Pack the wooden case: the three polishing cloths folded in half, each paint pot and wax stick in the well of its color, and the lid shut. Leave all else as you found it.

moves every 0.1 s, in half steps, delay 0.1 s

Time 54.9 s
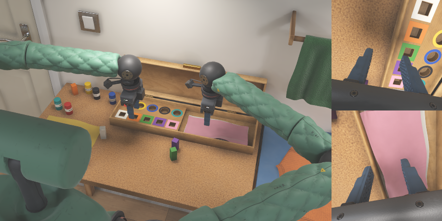C541 R539741513502600505528495596046e614690409 L469738518502600505528494596045e342671512

hold
hold
R474498497 L479498498
R446498493 L455500496
R416496491 L430500497498500501500
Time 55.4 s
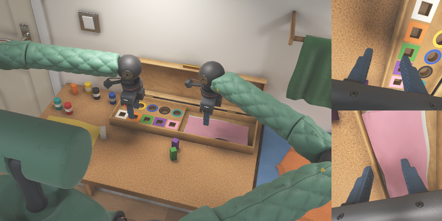C541 R537741513501600505528495596046e613690410 L468738518502600505528494596045e341671512

R401496489498500501500 L418500497e434510480
R390498488 L412502497e424512474
R390498488498500501500 L413502496e425514472
R392498488 L413502496498500501500e428512469
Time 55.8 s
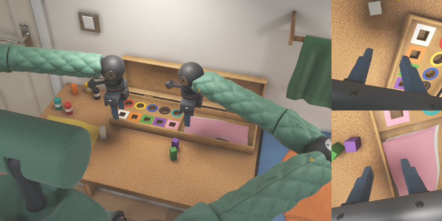C541 R518741511501600504528496596046e608690420 L452739518502600505528495596045e326673507

R394496487498500501500e448496571 L413500496
R392496486 L412502497498500501500
R394496487498500501500 L413500496
R392498488 L413500496499500502500
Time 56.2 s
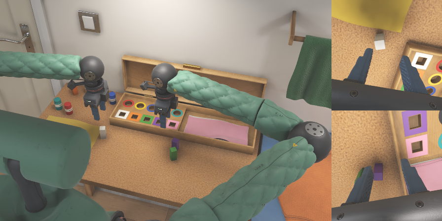C541 R496741509501600503528497596046e598688434 L434740518502600504528496596045e309675499

R392498486 L413502496499500502500
R396498486 L417502495e435512454
R394498487499500502500 L415500496498500501500e435510450
R396498486 L415498495498500501500
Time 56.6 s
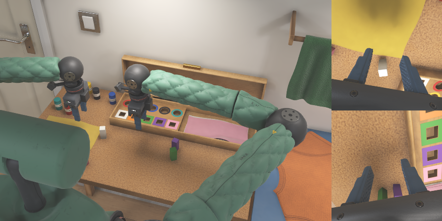C541 R470741506501600502528497596046e581688452 L414741517501600503528497596045e289678485

R396498487498500501500 L415502495
R394498487e414502563 L415502495499500502500
R394496487e413502559 L415502495
R398498486499500502500e417504551 L419502494498500501500
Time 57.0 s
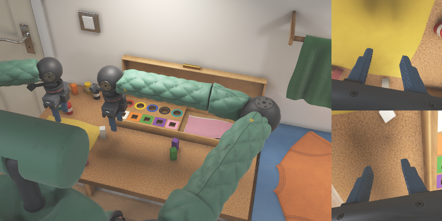C541 R451741504501600501528499596046e569688461 L398742517501600501528498596045e278681476

R398502486 L417504495
R409510487 L426512495
R419522488 L434524494499500502500
R443546490 L454544493e479514471
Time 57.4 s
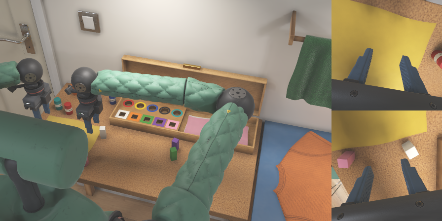C541 R430743502501600500528500596046e552688471 L380744516501600500528499596045e266685462

R462566490 L469562492
R481578491 L483572492
R491578492 L490574493
R496562495 L496560493
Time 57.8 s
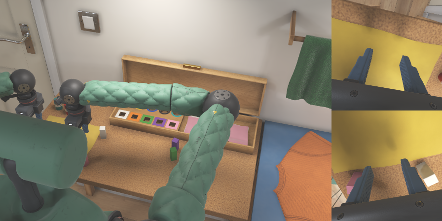C541 R420756500501600500528500596046e544695475 L373756515500600500528500596045e262689456

R498544494500500500500 L496542495
R499522496 L498520494
L501504498
R501498498
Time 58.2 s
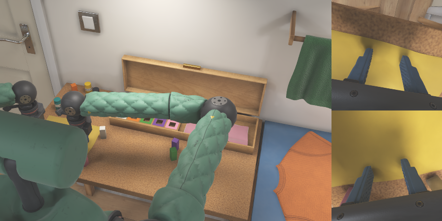C541 R419766500501600500528500596046e542701475 L371766514500600500528500596045e262691456

hold
hold
hold
R503498497 L503496497
R506498498
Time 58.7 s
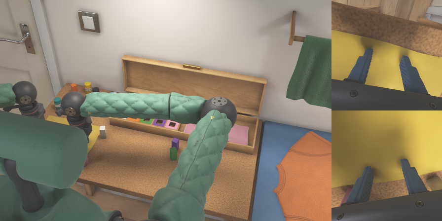C541 R420766500500600500528500596046e543701475 L372766514500600500528500596045e262691456

L504496499
hold
R501496498 L501496498
hold
R501498498 L501498498
R501504498 L501504498
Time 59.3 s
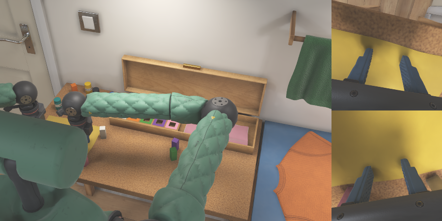C541 R420766500500600500528500596046e543701475 L372766514500600500528500596045e262691456

R501508498 L501508498
R501508498 L501508498
R501506498 L501506498
L501504498
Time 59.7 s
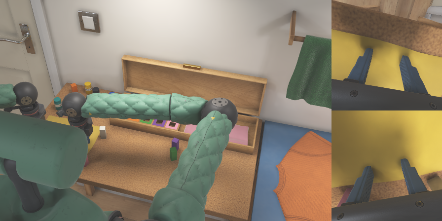C541 R420767500500600500528500596046e543702475 L372767514500600500528500596045e262692457

hold
hold
R501504498500500500492 L501502498500500500493
hold
R501502498
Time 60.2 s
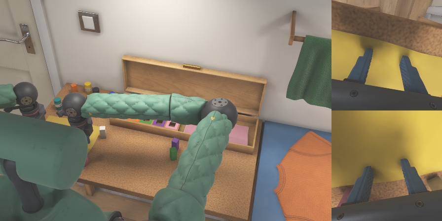C541 R420767500501600500528500596046e543702475 L372767514500600500528500596045e262692457

hold
R501502498500500500496 L501502498499500498495
L501500498
R501502498500500500493 L501500498500500500494
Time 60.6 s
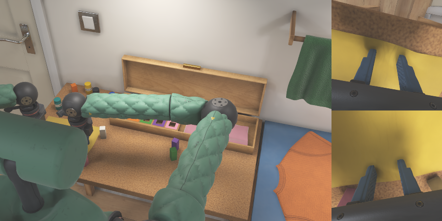C541 R420767500501600500528500596035e543702475 L372767515500600500528500596035e262692456

L501502498
hold
hold
R501498498 L501496498
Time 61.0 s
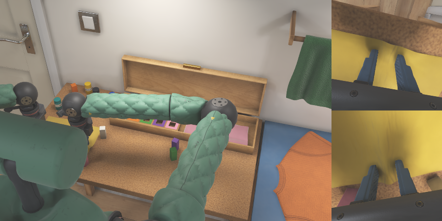C541 R420767500501600500528500596029e543702475 L372767515500600500528500596029e262692457

hold
R501498498500500500503 L501498498500500500503
hold
hold
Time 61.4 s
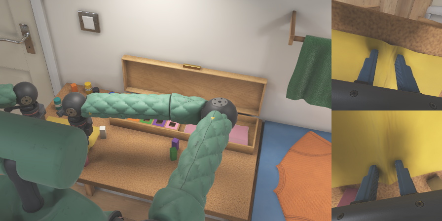C541 R420767500501600499528500596028e543702475 L372767515500600500528500596029e262692457

R501498498500500500497 L501498498500500500497
hold
R501502498500500500496 L501502498500500500496
R501504498 L501504498
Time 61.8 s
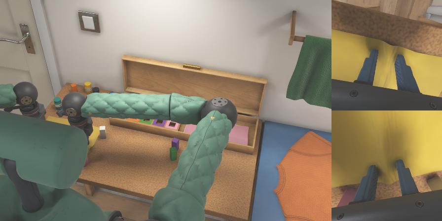C541 R420767500501600499528500596029e543702475 L372767515500600500528500596029e262692457

hold
hold
hold
R501504498500500500490 L501502498500500500490
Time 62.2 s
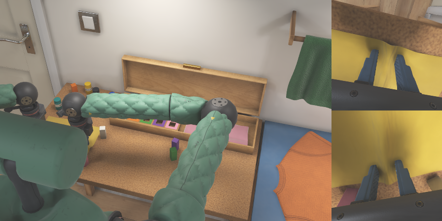C541 R420767500501600499528500596028e543702475 L372767515500600500528500596028e262692457

R501502498500500500490 L501502498500500500490
R501502498500500500503 L499502498500500500503
hold
R501502498500500500490 L501502498500500500490
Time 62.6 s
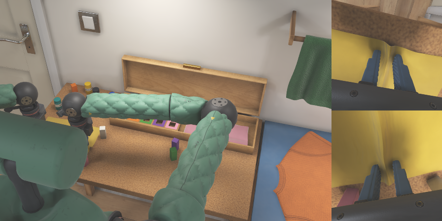C541 R420767500501600499528500596021e543702475 L372767515500600500528500596021e262692457

R501502498500500500490 L501502498500500500490
R501504498500500500490 L501502498500500500490
R501502498500500500503 L499500498500500500503
R501502498500500500496 L499502498500500500496
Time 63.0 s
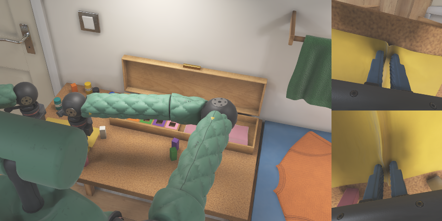C541 R420767500501600499528500596014e543702475 L372767515500600500528500596012e262692457

hold
hold
hold
R501504498500500500495 L501502498500500500495
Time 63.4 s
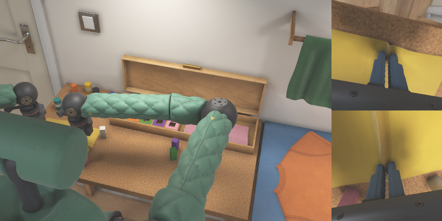C541 R420767500501600499528500596007e543702475 L372767515500600500528500596007e262692457

hold
R501502498
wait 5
R499492498501500502500 L499488498
R498478499 L498476499
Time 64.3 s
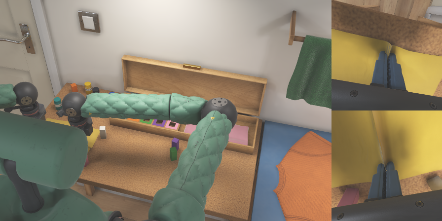C541 R420767500501600499528500596002e543702475 L372767515500600500528500596002e262692457

R496460499502500501500 L498460499
R494446500 L497448497
R496442499 L498440499
R498442499 L499442498
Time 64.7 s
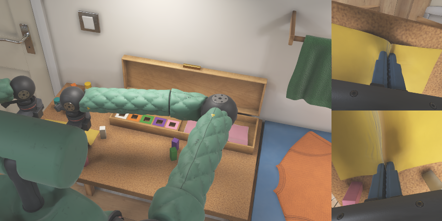C541 R419758500500600500528500596002e543697475 L371758515500600500528500596002e261690455

R499444498 L500444500
R499444498 L499446498
R498446499 L498444499
R498446499 L499444498
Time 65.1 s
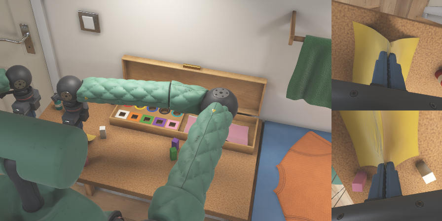C541 R419747500500600500528500596002e542691475 L371747515500600500528500596002e261689454

R499442498 L499444498e506484507
R502444499 L502444499
R504446501502500501500 L502444501504500499500
R505446503506500500500 L505444503506500498500
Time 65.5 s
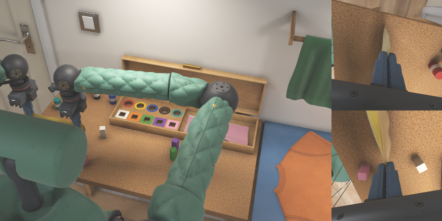C541 R418737501500600500528500596002e542686475 L371737515500600500528500596002e261686454

R507444504510500497500 L507444504508500498500
R508444506510500497500 L510444505510500497500
R509448508510500497500 L510450505512500497500
R510456507510500497500 L510454505510500497500
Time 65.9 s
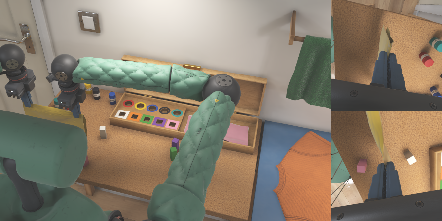C541 R420726502501600507528493596002e542679474 L372726517502600506528493596002e261684454

R510466505510500497500 L508464506508500498500
R507472502 L507472504506500498500
hold
R502492499502500499500
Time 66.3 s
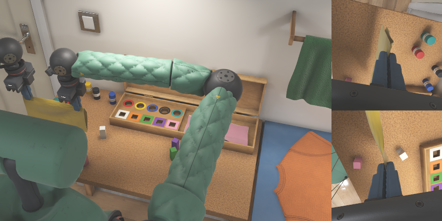C541 R421720503503599511528488595002e543673473 L373719518504599511528488595002e261683454

L501496498
hold
hold
hold
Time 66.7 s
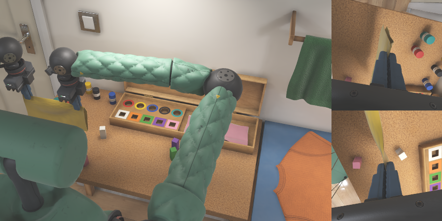C541 R421719504503599512528488595002e543673473 L373719518504599511528488595002e261683454

hold
hold
hold
hold
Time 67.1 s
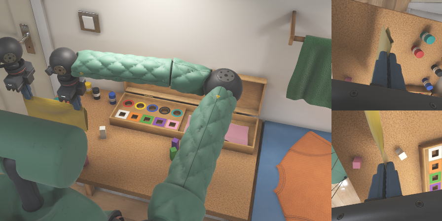C541 R421719504503599512528488595002e543673473 L373719518504599511528488595002e261683454

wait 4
R522498498 L522498498502500501500e514492521
R548498499502500499500 L548496499504500501500e528484540
R577496500504500499500 L577494500504500499500e545478560
R592496500504500499500 L592496500504500499500
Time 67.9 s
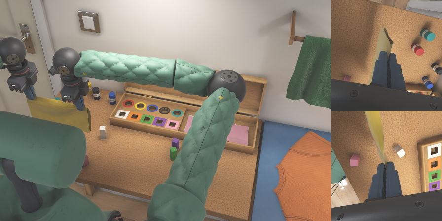C541 R425720504503599513528487595002e547673471 L378719518503599513528487595002e264681458

R598496501504500499500 L598496501506500498500
R596496501504500499500 L598496501506500498500
R596496499505500496500 L596496501505500496500e571476571
R598496501 L598498501
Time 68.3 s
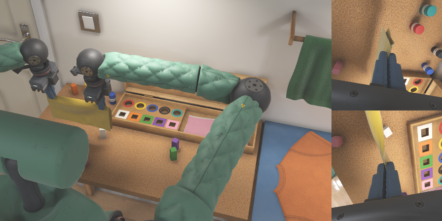C541 R445719505504599515528484595002e564674463 L397719519504599516528484595002e276676473

R600496500504500499500e574504445 L598496501506500498500
R600496500504500499500e571508444 L600496500506500498500
R598496501506500498500e569512443 L598496499506500498500
R599498503e566516441 L600496500506500498500
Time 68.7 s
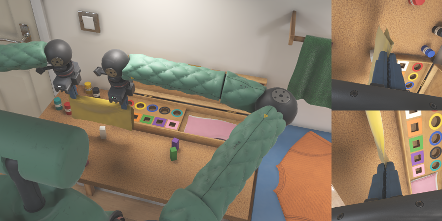C541 R465719505505598518527481594002e580674451 L417719520505598519528481594002e291671486

R598498501504500499500 L598496501
R596496499505500496500 L596496501506500498500
R598496501 L600498500
R598496501506500498500 L598496499506500498500e597490547
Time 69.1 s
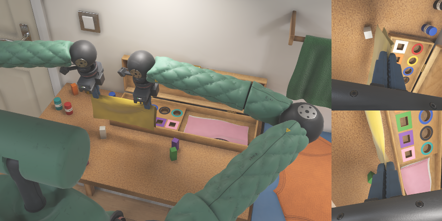C541 R486719506506597522527478594002e594677437 L438719520505597522527478594002e310667498

R598498501 L598496501506500498500e593488542
R600496500506502498500 L600496500506500498500e599490540
R598496501 L598496501506500498500e598496536
R596496501505500496500 L596496501505500496500e601498531
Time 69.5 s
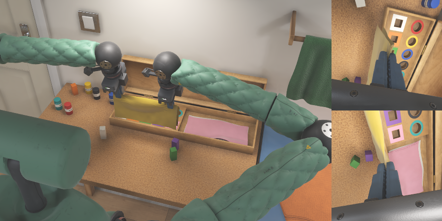C541 R506719507507597525527475593002e606679422 L459719521506597525527474593002e329664507

R597498503 L597496503505500496500e600498527
R595496504506500498500 L595496504506500498500e597500524
R594498508506500498500 L593498506506500498500e602502520
R593498512506500498500 L593500511506500498500e599506517
